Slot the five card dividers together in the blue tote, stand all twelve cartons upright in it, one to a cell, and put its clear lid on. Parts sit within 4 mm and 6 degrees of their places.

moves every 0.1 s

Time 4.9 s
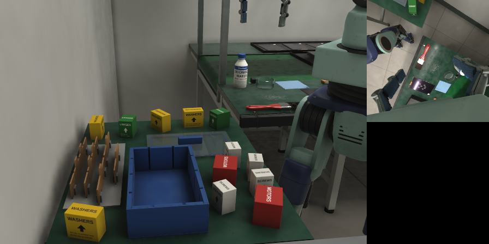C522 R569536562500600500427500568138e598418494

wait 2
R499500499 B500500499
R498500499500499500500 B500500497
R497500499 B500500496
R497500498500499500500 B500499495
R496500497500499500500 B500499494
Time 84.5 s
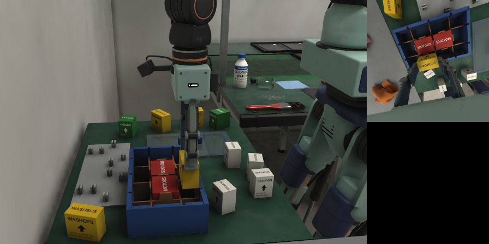C522 R504579407500600501489499599061e545438439

R500506500
R500505500
R500505500
R500506500
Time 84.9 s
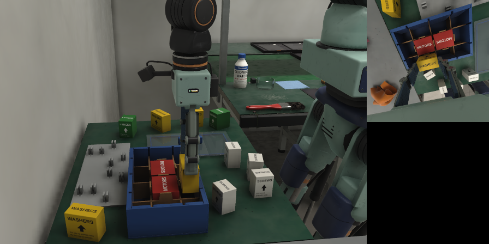C522 R504581407500600501489499599061e544439438

R500506500
R500506500
R500505500
R500504500
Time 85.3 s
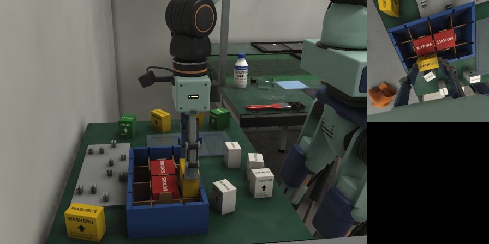C522 R504584407500600501489499599061e543441437

hold
hold
hold
R499508500
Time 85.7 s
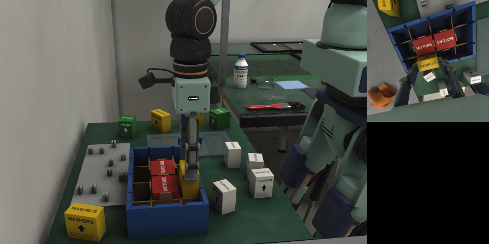C522 R504584407500600501489499599061e543441437

R499516500
R500520500
R500518500
R500512500
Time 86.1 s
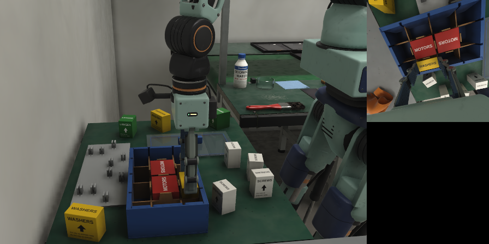C522 R504592407500600501489499599061e539446435

R500506500500499500510
hold
hold
hold
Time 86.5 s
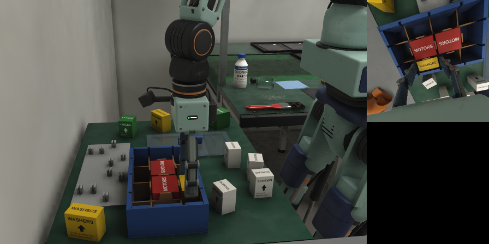C522 R503593407500600501488499599071e539448435

hold
hold
R493490497500499500500
R485480493500495500500
R474481489500484500500
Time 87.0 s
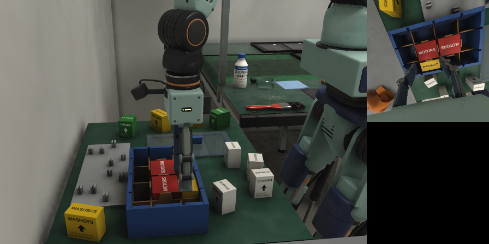C522 R499588405500600501482499598071e539446436

R465489486500474500505
R460495484500468500500
R460498484500466500500
R462499484499466500500
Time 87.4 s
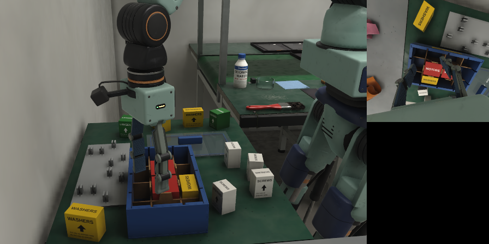C522 R485586399500600501444499583076e532454439

R461499484499466500500
R461498484500467501500
R461498484500467501500
R462499484499470501500
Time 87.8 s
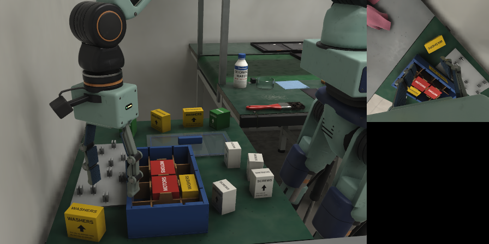C522 R466585390501600501408501540076e524468439

R464501485499476501500
R472506488500485501500
R480510491500493501500
R489510495
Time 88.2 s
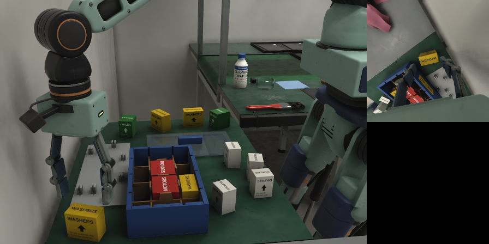C522 R456588386501600501402501521076e521485435

R496506498
R500503500
hold
hold
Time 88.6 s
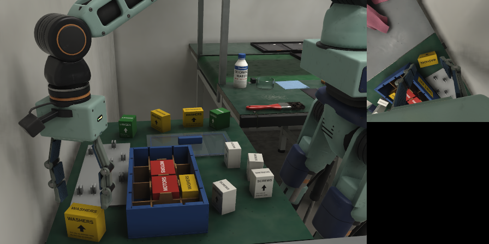C522 R455589385500600500402500522076e521487434

hold
hold
R499508500
R498516499500501500500
R499517499
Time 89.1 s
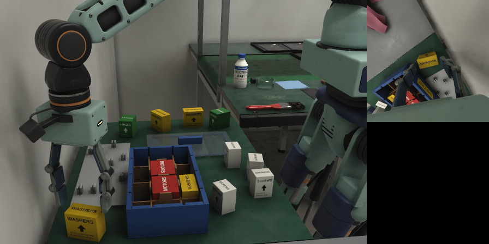C522 R455592385500600500402500522076e521490433

R499510499
hold
R500501500
R500500500500500500479
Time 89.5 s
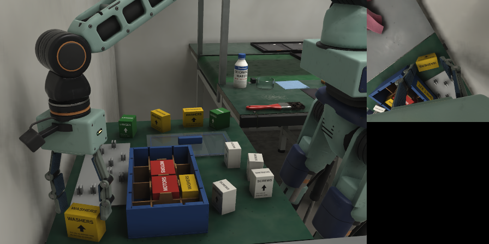C522 R455595385500600500403500522076e521492433

R500500500
hold
hold
hold
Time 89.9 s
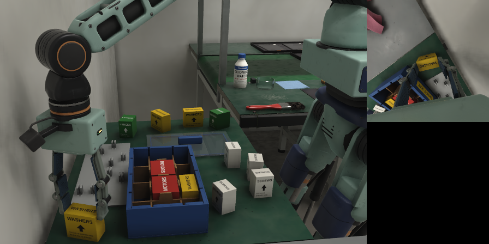C522 R455595385500600500403500523062e521492433

hold
R500501500500500500490
hold
hold
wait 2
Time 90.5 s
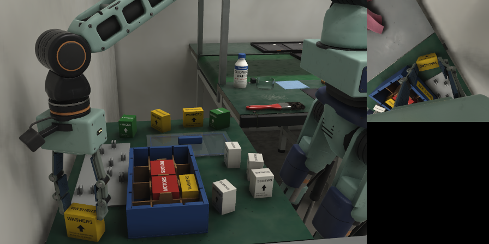C522 R455595385500600500403500523061e521492433

R501488501
R503476503500501500500
R506465510500509501500
R511465517500518500500
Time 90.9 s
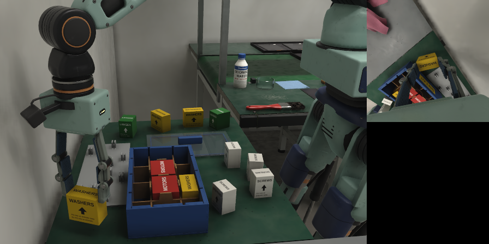C522 R457584388499600500405499531061e521482436

R513471522500525499500e505458520
R515479524500529499500
R516485525500531499500
R517487526500531499500
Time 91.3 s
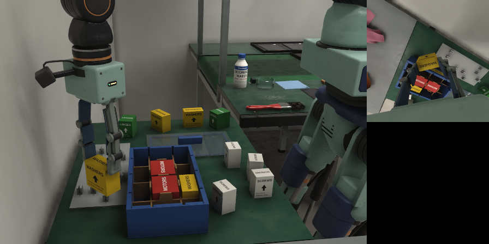C522 R463576398499600500427500569061e524464443

R518490527500531499500
R518492527500531499500
R518493527500531499500
R518494527501530499500
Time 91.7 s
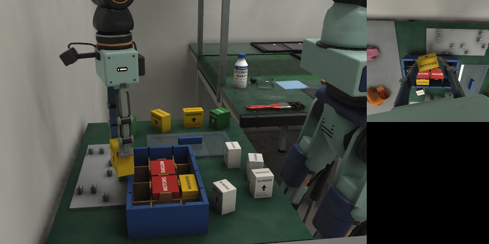C522 R471572410500600500466500594061e530451448

R518497528501525499500
R518501528500519499500
R513508521500510500500
R508512513
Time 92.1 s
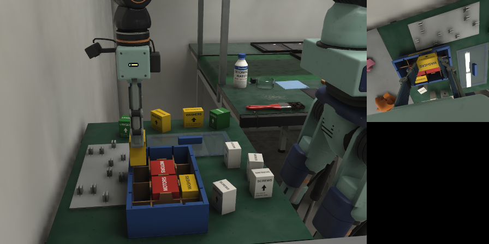C522 R477574421500600500489500599061e534444452

R503511504
R501506501
R500502500
hold
hold
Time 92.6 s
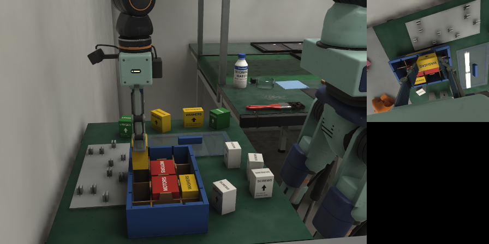C522 R477576422500600500489500599061e533445451

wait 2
R501500499
R501501499
R501502499
R500504499
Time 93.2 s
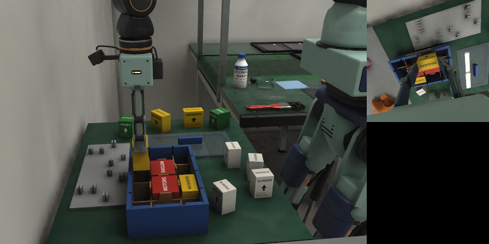C522 R478577421500600500489500599061e533445451

R500505500
R499506500
R499506500
R500505500
